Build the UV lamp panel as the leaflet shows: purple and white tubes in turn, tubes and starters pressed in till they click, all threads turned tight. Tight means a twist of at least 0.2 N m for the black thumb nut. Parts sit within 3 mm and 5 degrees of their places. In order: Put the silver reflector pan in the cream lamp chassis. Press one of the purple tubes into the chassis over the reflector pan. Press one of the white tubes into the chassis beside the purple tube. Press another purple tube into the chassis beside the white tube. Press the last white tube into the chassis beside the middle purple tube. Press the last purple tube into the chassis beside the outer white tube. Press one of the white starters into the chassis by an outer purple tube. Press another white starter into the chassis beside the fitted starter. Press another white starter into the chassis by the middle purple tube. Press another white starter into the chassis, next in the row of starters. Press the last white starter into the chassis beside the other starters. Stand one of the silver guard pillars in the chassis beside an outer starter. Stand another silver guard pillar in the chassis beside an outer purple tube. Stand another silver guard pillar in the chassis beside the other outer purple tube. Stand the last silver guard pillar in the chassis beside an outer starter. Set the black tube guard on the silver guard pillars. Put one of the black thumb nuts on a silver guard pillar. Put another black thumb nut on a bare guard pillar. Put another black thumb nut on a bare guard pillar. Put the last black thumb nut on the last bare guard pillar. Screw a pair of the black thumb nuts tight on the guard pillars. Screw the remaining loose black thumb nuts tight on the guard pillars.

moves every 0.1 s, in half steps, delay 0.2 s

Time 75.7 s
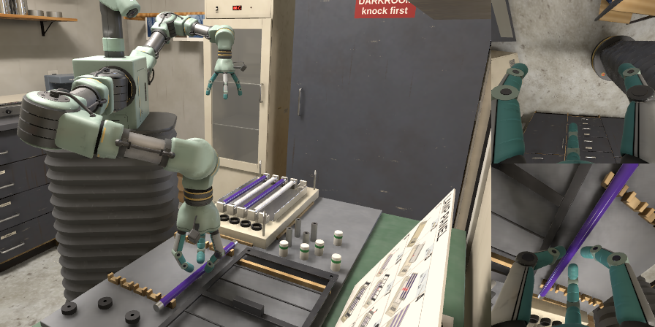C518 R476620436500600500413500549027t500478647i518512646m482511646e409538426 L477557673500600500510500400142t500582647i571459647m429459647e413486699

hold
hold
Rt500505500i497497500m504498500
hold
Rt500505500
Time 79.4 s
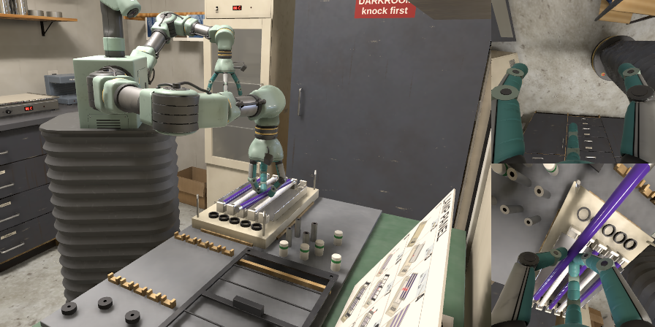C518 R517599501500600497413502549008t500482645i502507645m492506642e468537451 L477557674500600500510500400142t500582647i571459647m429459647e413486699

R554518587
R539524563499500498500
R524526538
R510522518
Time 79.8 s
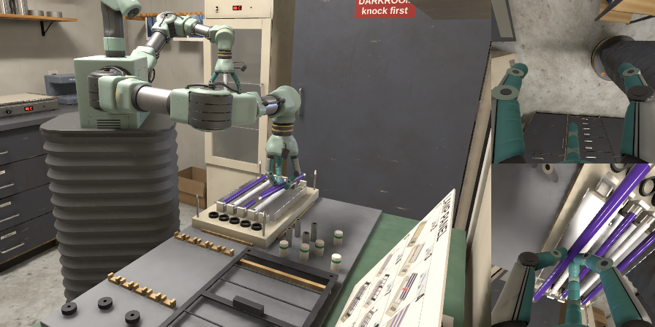C518 R528602518501600497413502549008t500482645i502507645m492506642e481539467 L478557674500600500510500400142t500582647i571459647m429459647e412486700

R502512506
hold
Ri471477468
hold
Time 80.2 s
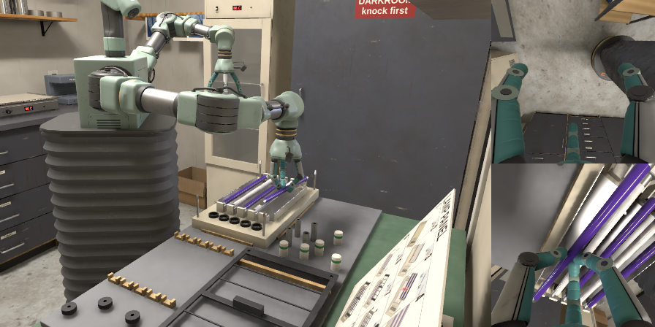C518 R529606521501600497413503549008t500482645i502507645m492506642e482541470 L477557674500600500510500400142t500582647i571459647m429459647e412486700

hold
hold
hold
R496498495
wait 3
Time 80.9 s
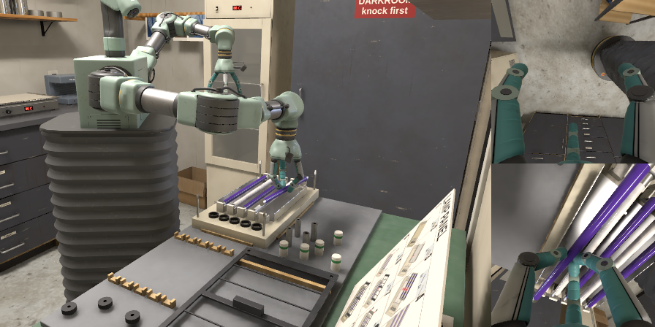C518 R529606520501600497413503549008t500482645i502507645m492506642e482541469 L477557674500600500510500400142t500582647i571459647m429459647e412486700

hold
R497500497498494501500
R494502494498490501500
R493506492498486501500
R494508494
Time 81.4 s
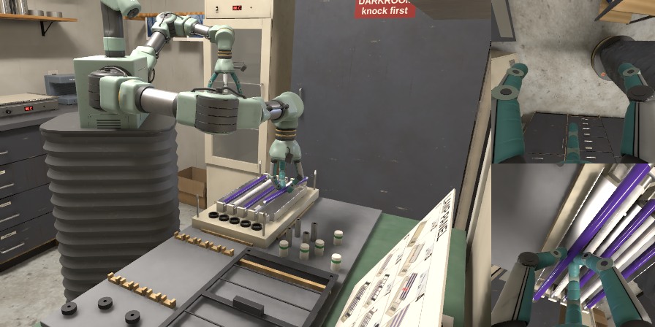C518 R529606520501600496411503546008t500482645i502507645m492506642e482541469 L477557674500600500510500400142t500582647i571459647m429459647e412486700

R497510497
R498508501
R501506504
R501506504
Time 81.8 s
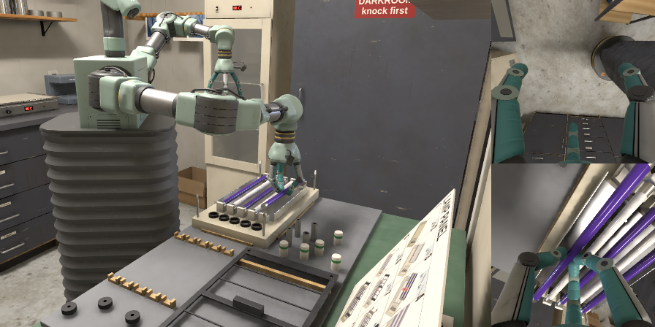C518 R529608519501600496410503543008t500482645i502507645m492506642e482541469 L477557674500600500510500400142t500582647i571459647m429459647e412486700

R501506502501500497500
R497510499503500497500
R497510499505500496500
R497512497506500498500i472476469
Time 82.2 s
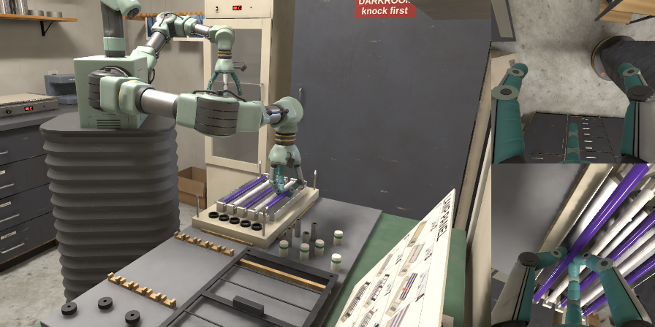C518 R529610520502600496410503543008t500482645i502507645m492506642e482543469 L477557674500600500510500400142t500582647i571459647m429459647e412486700

R497510497506500498500
R497508497
R496506499
R496508499
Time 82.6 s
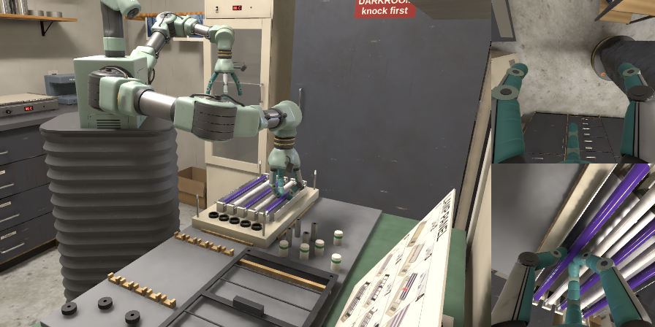C518 R529612520503600500410503543008t500481645i502507645m492506642e480545467 L477557674500600500510500400142t500582647i571459647m429459647e412486700

R497510499
R497514499
R497518499
R497522499
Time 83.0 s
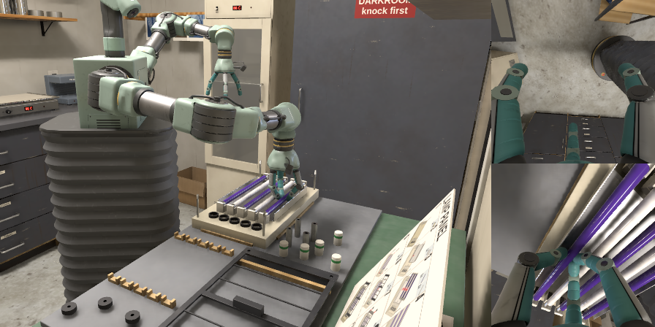C518 R529613520504600500410504543008t500482645i502507645m492506642e480545467 L477557674500600500510500400142t500582647i571459647m429459647e412486700

R497526499
Ri471477468
hold
R497520497
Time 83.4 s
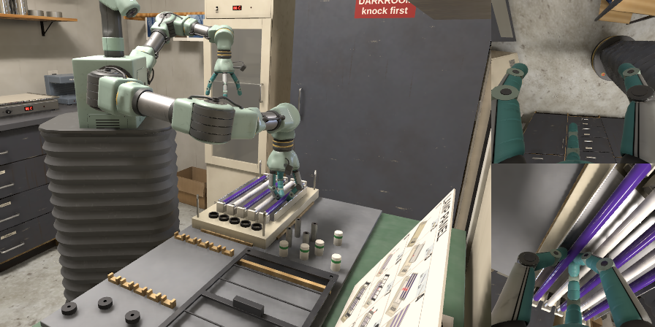C518 R529613520505600500410504543008t500482645i502507645m492506642e480546467 L477557674500600500510500400142t500582647i571459647m429459647e413486699

R497516497
R497510497
R497506497
R497502497501500502500
R497498499
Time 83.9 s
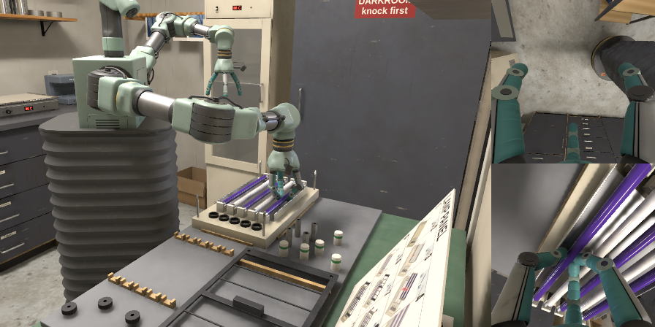C518 R529613520504600500410504543008t500482645i502507645m492506642e480546467 L477557674500600500510500400142t500582647i571459647m429459647e413486699

hold
R497498499
hold
hold
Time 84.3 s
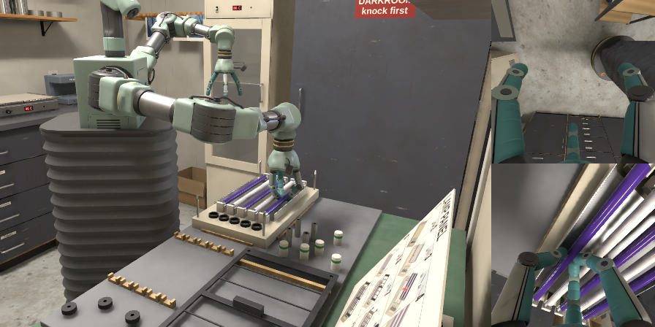C518 R529613520503600500410503543008t500482645i502507645m492506642e480545467 L477557674500600500510500400142t500582647i571459647m429459647e412486700

hold
R497502499
R497506499
R497510499
R497512499
R497516499
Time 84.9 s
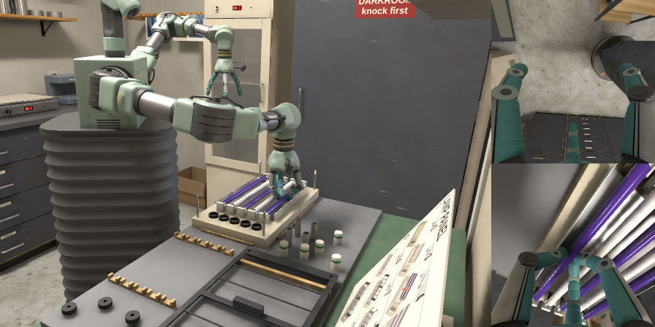C518 R529613520504600500410503543008t500482645i502507645m492506642e480546467 L477557674500600500510500400142t500582647i571459647m429459647e412486700

R497520499
R497524497
R497528497
R497530497
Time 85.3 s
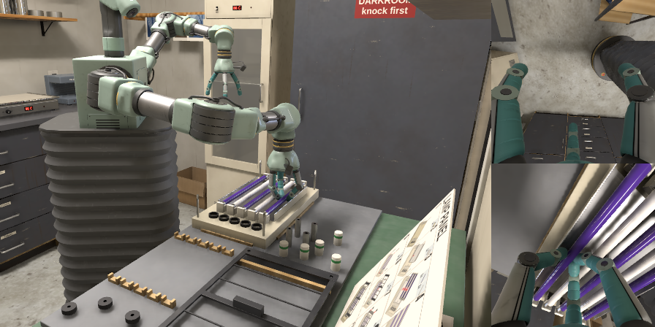C518 R529613520505600500410504543008t500482645i502507645m492506642e480546467 L477557674500600500510500400142t500582647i571459647m429459647e413486699

R497534497
hold
hold
R497528497
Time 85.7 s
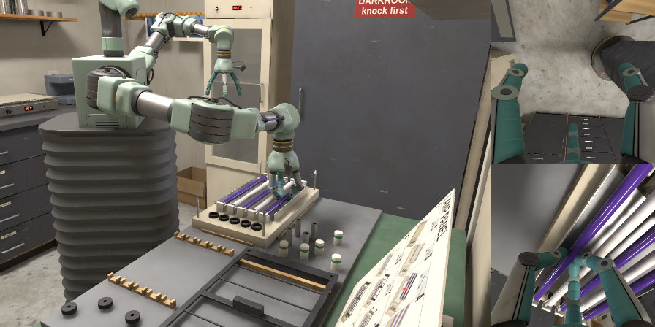C518 R529613520505600500410505543008t500482645i502507644m492506642e480546467 L477557674500600500510500400142t500582647i571459647m429459647e413486699

R497524497
R497518497
R497514497
R497510497
R497506497
